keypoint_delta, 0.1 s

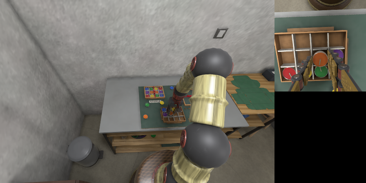R 275 882 508, -1 100 0, -100 -1 -5, 35. Base. Camera 943, 0 77 63, 100 0 0

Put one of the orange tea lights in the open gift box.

R501509501510500500488500499 B500500500
